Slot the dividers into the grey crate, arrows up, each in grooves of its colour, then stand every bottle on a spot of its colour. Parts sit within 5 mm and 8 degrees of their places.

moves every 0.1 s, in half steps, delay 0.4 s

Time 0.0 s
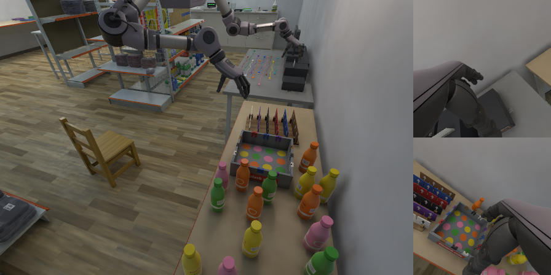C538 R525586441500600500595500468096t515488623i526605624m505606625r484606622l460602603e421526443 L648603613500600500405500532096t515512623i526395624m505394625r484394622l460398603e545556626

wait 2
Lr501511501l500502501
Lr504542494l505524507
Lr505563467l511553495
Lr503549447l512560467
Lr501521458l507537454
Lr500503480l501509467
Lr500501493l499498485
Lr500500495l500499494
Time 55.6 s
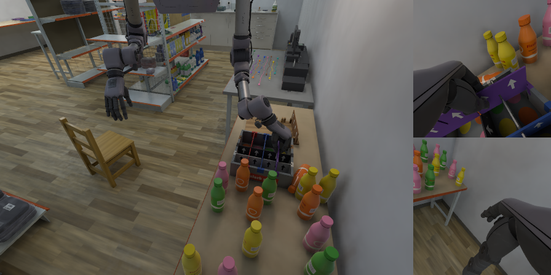C538 R413603435511599496505495400096t515488623i526605624m505606625r484606622l460602603e407552542 L577644413501599486407506535000t514462625i521449624m505450623r488457556l472460551e540569503

hold
hold
L502500502502500504500
L504500502506502508500
L504502500
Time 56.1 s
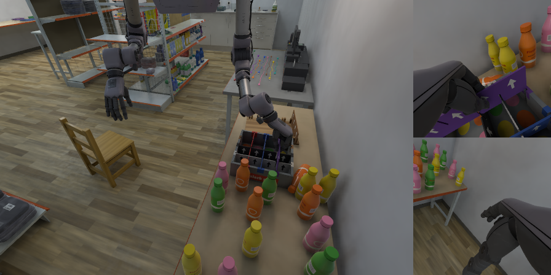C538 R413603435511599496505495400096t515488623i526605624m505606625r484606622l460602603e407552542 L577641412498598481406505535000t514462625i521449624m505450623r488457556l472460551e542569506

L500506500
L498510500
L500514500
L502516498
L500516500
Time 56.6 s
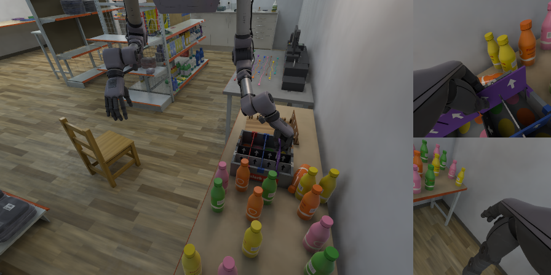C538 R413603435511599496505495400096t515488623i526605624m505606625r484606622l460602603e407552542 L578641413495599484407501536000t514462625i521449624m505450622r488457556l472460551e543569506

L500510500
hold
hold
hold
L502516500502500504500
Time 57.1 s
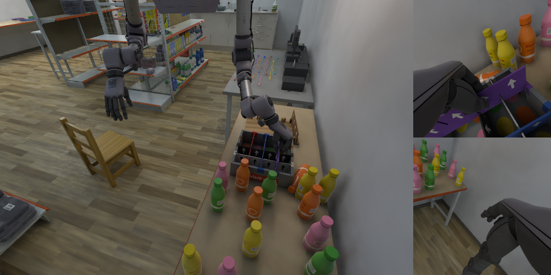C538 R413603435511599496505495400096t515488623i526605624m505606625r484606622l460602603e407552542 L578645413495599484407501536000t514462625i521449624m505450622r488457556l472460551e543569505

L502534500504500506500
L502544498502500504500
L500546498t506466484m500513493
L500546500
L500540500
L500528500
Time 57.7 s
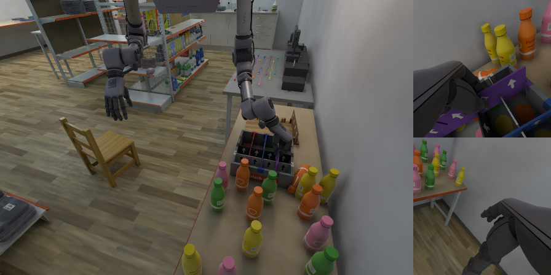C538 R413603435511599496505495400096t515488623i526605624m505606625r484606622l460602603e407552542 L578649413493599486407498536000t514462625i521449624m505450622r488457556l472460551e544569503

L500520500
L498518502
Lt506463482i499511495m500509495
hold
hold
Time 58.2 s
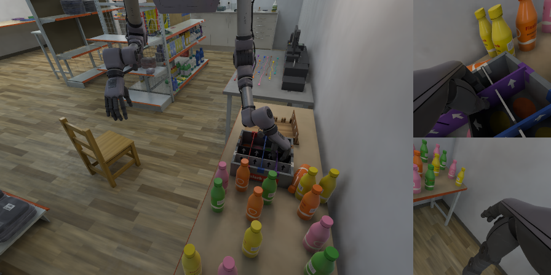C538 R413603435511599496505495400096t515488623i526605624m505606625r484606622l460602603e407552542 L578659413493599486407498536000t514462625i521450624m505451622r488457555l472460551e544570497

L498508500500500502500t502480493i500506498m500505498
L500502500t500501500i500500499m500501500r500500499
L502500498498500500500i500500499m500500499r500500499
hold
Lt500499499i500499500m500499499r500500501
L500498500t500500499i500498500m500498500
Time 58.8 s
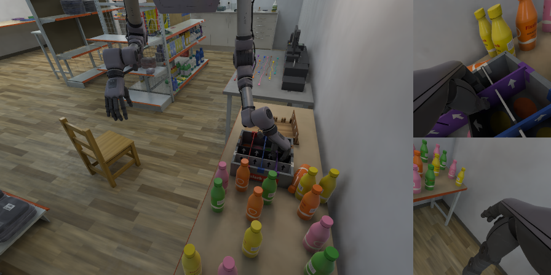C538 R413603435511599496505495400096t515488623i526605624m505606625r484606622l460602603e407552542 L578659413494599487407499536000t514463626i521450624m505451623r488457555l472460551e543570496

L500492500t500503499i500495501m500494501
L500486500t501507499i501490501m500490502r500501502l500501504
L500480500i501489501m500489502r500502508l501502505
L500478500t501503499i501492501m500492502l501502506
L500486500r500501507l500501504
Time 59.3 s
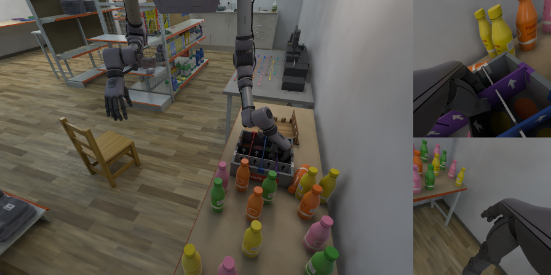C538 R413603435511599496505495400096t515488623i526605624m505606625r484606622l460602603e407552542 L578659412494599486407499536002t514466626i521449623m505450622r488458555l472460551e543570497

Lt500499500r500500504l500500503
hold
Ll500500501
L500496502r500500501
L502476504
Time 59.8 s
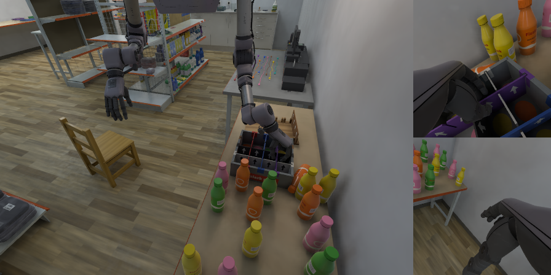C538 R413603435511599496505495400096t515488623i526605624m505606625r484606622l460602603e407552542 L578655412494599486407499536020t515472624i522436625m505437625r489460563l473463557e544570499

L509456512502500500500
L524448533502498500500
L537456558504496498500
L553474583506496498500
L562488595506496498500
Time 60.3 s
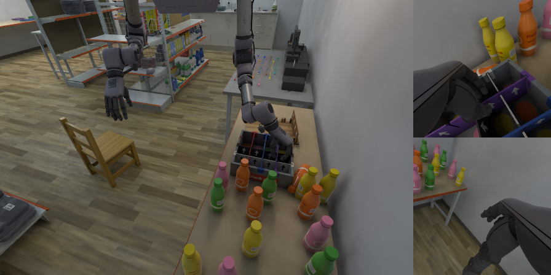C538 R413603435511599496505495400096t515488623i526605624m505606625r484606622l460602603e407552542 L579651413494599486407499536020t515471624i522436625m505436625r489460566l473462559e544570501

L566496600506494498500
L566500600506494498500
L566502598508494498500
L568502600508494498500
L566502598506494498500
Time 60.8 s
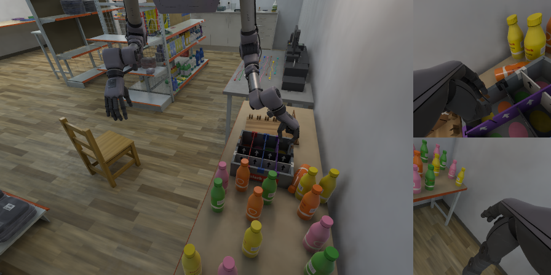C538 R413603435511599496505495400096t515488623i526605624m505606625r484606622l460602603e407552542 L591643432496599490405499532020t515471624i522436625m505436625r489460566l473462559e553565517

L564504598506494498500
L566506598508494498500
L562508593508496498500
L548510573504496498500
L531512550502498498500
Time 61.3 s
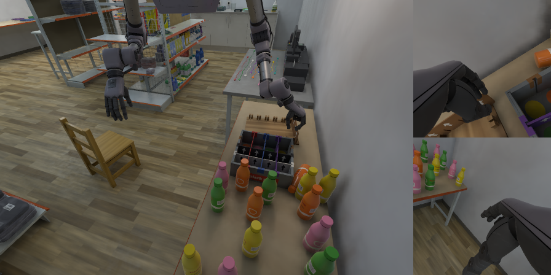C538 R413603435511599496505495400096t515488623i526605624m505606625r484606622l460602603e407552542 L609644458498600495404499527020t515471624i522436625m505436625r489460566l473462559e569553534

L515508523
L506504508502500500500
hold
hold
L498518500
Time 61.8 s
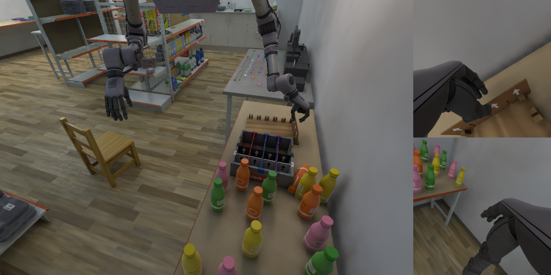C538 R413603435511599496505495400096t515488623i526605624m505606625r484606622l460602603e407552542 L622646478500600500403500524020t515471624i522436625m505436625r489460566l473462559e579542540

L498536500t500498500m500501500
L498544498t500495500i500503500m500504500
L498540500t500495500
L500524500t500495500i500503500m500504500
Lt500495500i500503500m500504500
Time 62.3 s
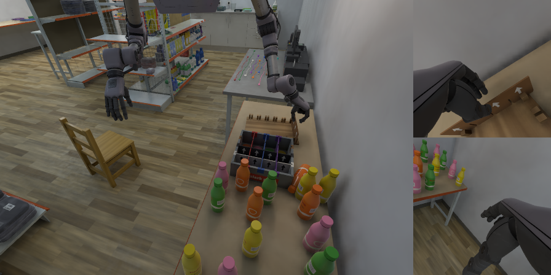C538 R413603435511599496505495400096t515488623i526605624m505606625r484606622l460602603e407552542 L622649478500600500403500524020t515471624i522436625m505436625r489460566l473462559e579543540

L502500500t500495500i500503500m500504500
Lt500495500i500504500m500504500
Lt500495500i500504500m500505500
Lt500495500i500504500m500505500
L500498500t500500499i500504500m500499500
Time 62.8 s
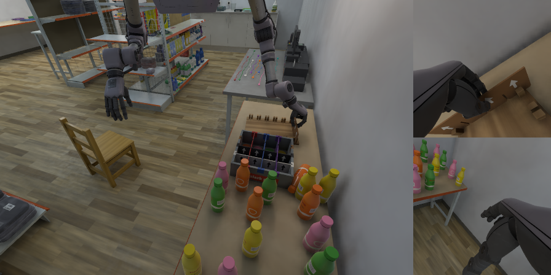C538 R413603435511599496505495400096t515488623i526605624m505606625r484606622l460602603e407552542 L622655478500600500403500524009t515465624i522440625m505441625r489460566l473462559e574549536

L500486500t500500499i500504500m500499499
L500468498t501492497i500502499m500505498
L500436498500502500500t502479493i499507497m500511496r500500498l500500498
L492410494500508498500t504469486i499512494m500515493r500500497
L471412482500526498500t505467484i499515493m500516491r500500497l500500497
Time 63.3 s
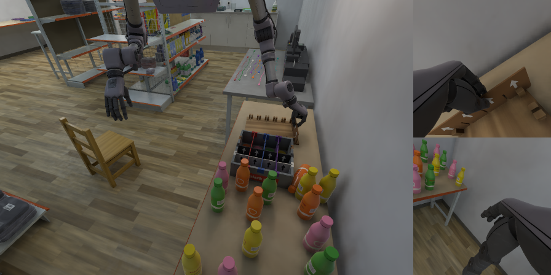C538 R413603435511599496505495400096t515488623i526605624m505606625r484606622l460602603e407552542 L622655478500600500403500524001t515461625i521445625m505445626r489460566l473462559e574549536

L450424469500542498500r500500497
L438448462498550498500t505469484m500516490r500500497l500500498
L436466460498554498500r500500497l500500498
L434480460498556498500r500500497l500500498
L436486460498554500500
